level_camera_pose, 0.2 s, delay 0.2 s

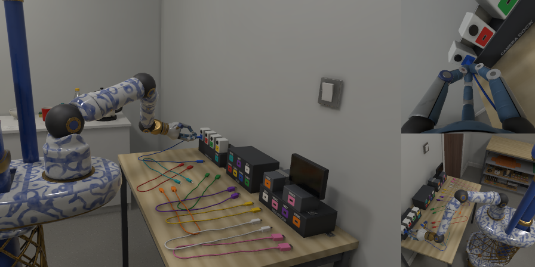R -17 451 1562, 89 27 37, -25 96 -11, 0, tips 0 -3 148, 7 6 148, -8 5 148. Base. Camera 547, 1 27 96, 100 -4 0
R496613640589527537475596489000t500500500i500500500m500500500 B500500500

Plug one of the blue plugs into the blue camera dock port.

R499614641589527536475596489000t500508495i490493494m512493494
